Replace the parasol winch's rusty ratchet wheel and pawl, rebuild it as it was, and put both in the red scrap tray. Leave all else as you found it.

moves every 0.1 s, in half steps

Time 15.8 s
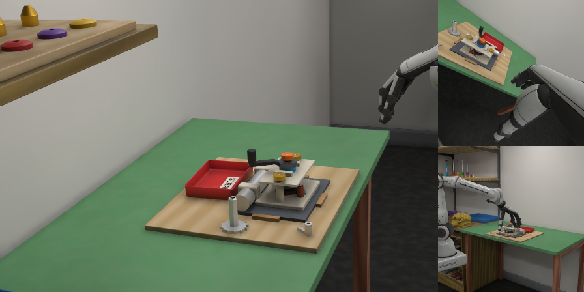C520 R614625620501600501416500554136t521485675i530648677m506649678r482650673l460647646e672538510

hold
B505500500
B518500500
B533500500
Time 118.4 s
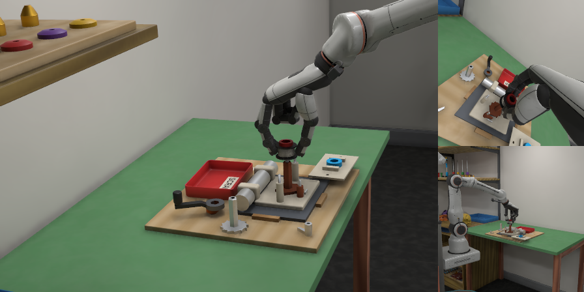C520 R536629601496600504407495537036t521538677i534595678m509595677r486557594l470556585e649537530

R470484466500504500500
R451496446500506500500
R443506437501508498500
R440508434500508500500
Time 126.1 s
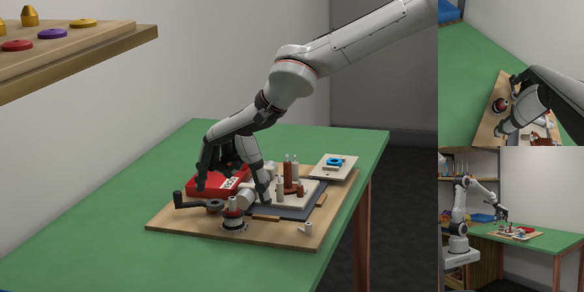C520 R504638569498600503414497551094t521488676i525645678m508562613r486557594l470556585e631539535

hold
Rt500497499m500500496
hold
R505498504500502500500t500510502i500497501
R516496515500506500500t500516502i500491502
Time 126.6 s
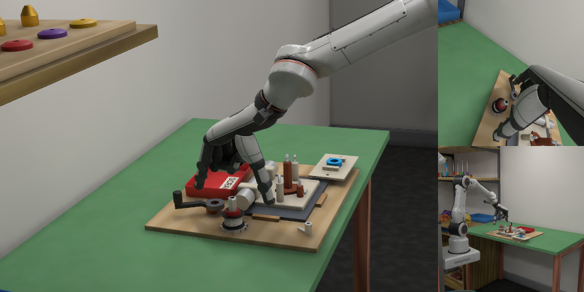C520 R504638569498600503414497551099t521484675i522649676m508562606r486557594l470556585e631539535

R529492529500508500500t500516501i500489502
R536490540498510499500t500511500i500490501
R540492543498512499500t500510500i500489500
R541492543498514499500t500512500i500490500
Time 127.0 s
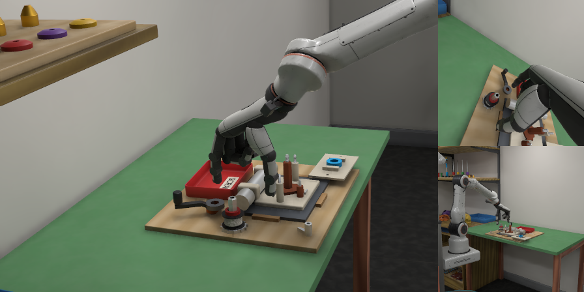C520 R512637577499600502418498558070t521505677i522632679m508562606r486557594l470556585e636538534

R540492543500514500500t500512500i500490500
R540492543501514498500t500510500i500490500
R541492543501514498500t500508497i500490500
R541492543499514498500t500508491i500490498
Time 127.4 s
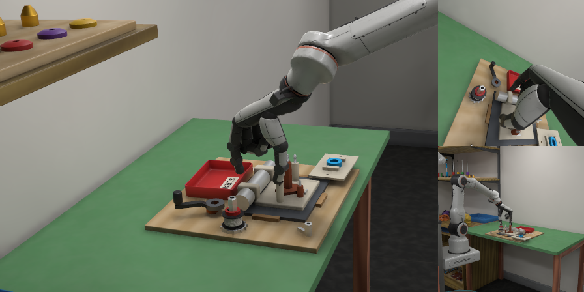C520 R520636586499600502425498566049t522520676i522619679m508562606r486557594l470556585e640538534

R541492543498514499500t501509484i500489490
R541492543500514500500t500505488i501488482
R541492543501512498500t500503492i501489482
R540492543501512498500t502507492i502490489
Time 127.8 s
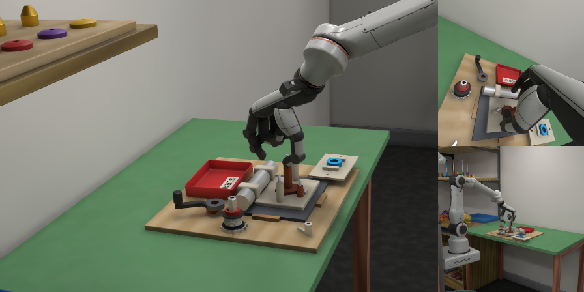C520 R529634596499600500432499573032t522529661i523602660m508561606r486557594l470556585e644537532

R538494542501512498500t502512494i502490496
R530494532501510498500t501511496i501494499
R521494521501508498500i500495500
R511496512i500497500
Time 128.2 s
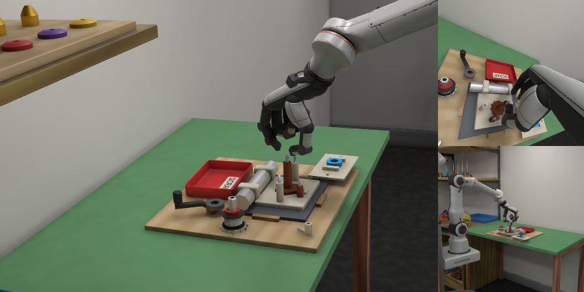C520 R535633602500600500438500578016t524540655i524593657m508561605r486557594l470556585e646537532

Rt500497500i500499500
R500500500500500500500t501502499i501496498m500501498r500500498l500500499
Rt500501500i500499500m500501500r500500501l501500500
Rt500503499i500496499r500500499l501500500
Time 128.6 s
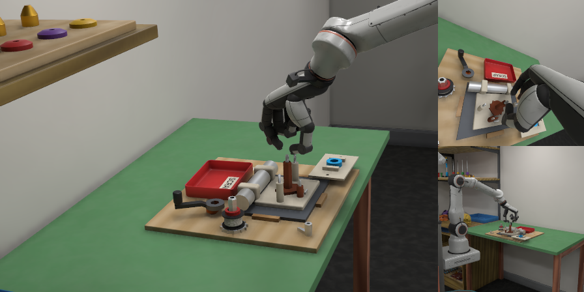C520 R536633603500600500438500579013t524542654i525590656m508562604r486557593l470556584e646537532

Rt501507498i501492498m500500497r500501497l501501497
Rt500501500i499500500m500500501r500500501l500500501
Ri500503501r500500502l500500501
Ri499504501
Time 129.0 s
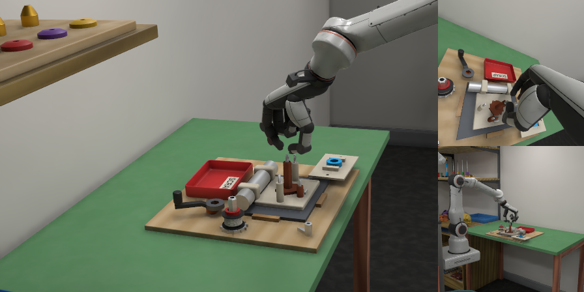C520 R536633603500600500438500579010t524544654i525589656m509562605r486557594l470556584e646537532

Rt500498501
hold
hold
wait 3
R501516498
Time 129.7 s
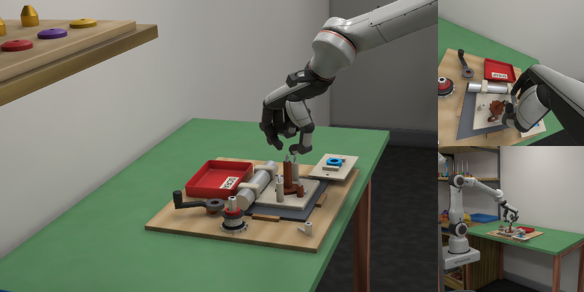C520 R536633603500600500438500579012t524542655i525590656m509562605r486557594l470556584e646537532

R501534496
R503546497
R502542499
R502534501
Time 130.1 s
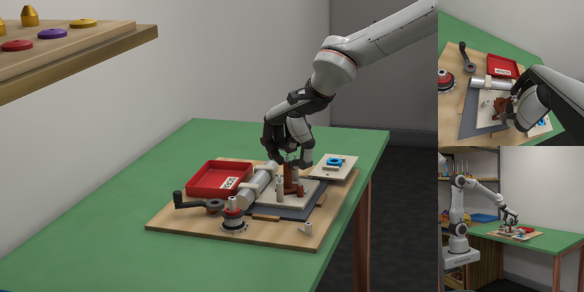C520 R536642603500600500438500579012t524542655i525590656m509562605r486557594l470556585e643537533

R500518500
R502506501
hold
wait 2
Rt500506500i501495500
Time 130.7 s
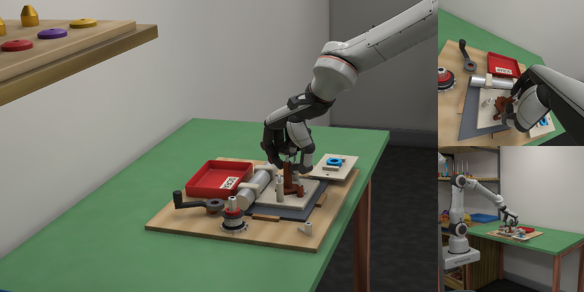C520 R536645603500600500438500579012t524542655i525590656m509562605r486557594l470556585e642537534

hold
Rt500505500i501495500
R500500500t500498500i500495500
R500500500i500495500
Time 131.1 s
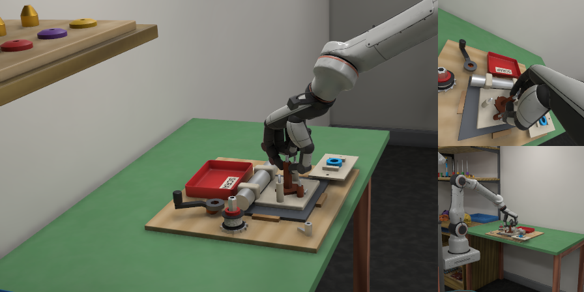C520 R536645603500600500438500579005t524546655i526585657m509562605r486557594l470556585e642537534

Ri500495500
Ri500495500
Rt500504499i500498499
Rt501511496i502491495m500500497r500500497l500500498
Rt502519491i503484489m500500495r500500496l501500496
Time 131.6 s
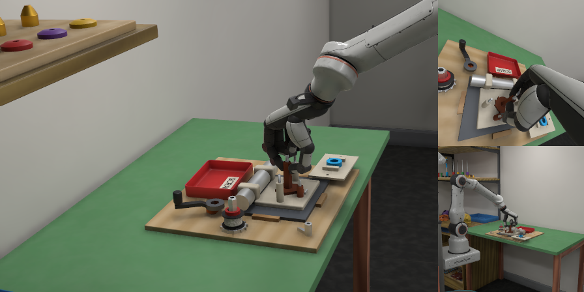C520 R536645603500600500438500579004t524546655i526581657m509561605r486557594l470556584e642537534

Rt503524488i505478486r500500496
Rt503522489m500500495r500500496l501501496
R502488501t503523489i505478487m500500496r500500496l501501496
R500474500m500500496r500501496
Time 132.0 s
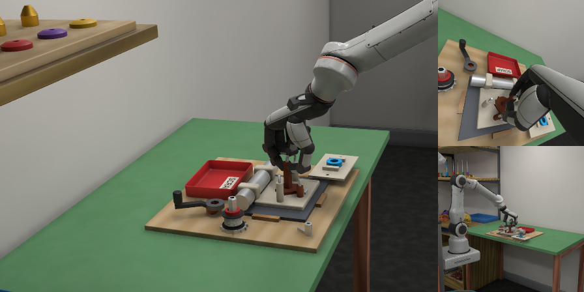C520 R536644603500600500438500579002t525548654i526581657m509562598r486557587l470557579e642537534

R500460500i505477486m500500496r500501496l500501497
R501452498t503523488m500500496r499501496l500501497
R501450498m500500496r499501496l500501497
R502446501i505477485m500501496r499501497l500501497
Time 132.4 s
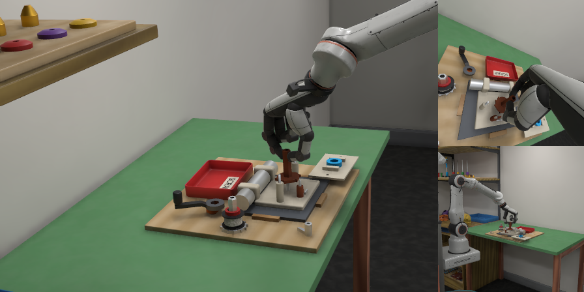C520 R536636603500600500438500579001t525549655i526581657m509562593r486558583l470558575e645537532

R502446501
R501450498m500502498r500502498
R501450498
R500444500
